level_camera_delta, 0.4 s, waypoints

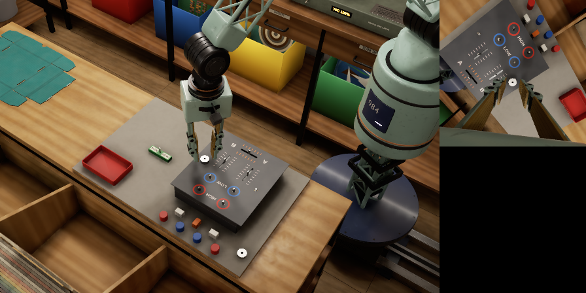R -5 1038 898, 0 100 0, -97 0 -22, 40. Base. Camera 1154, 3 75 66, 100 -4 0

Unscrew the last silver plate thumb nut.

R500517500499500499460 B500500500
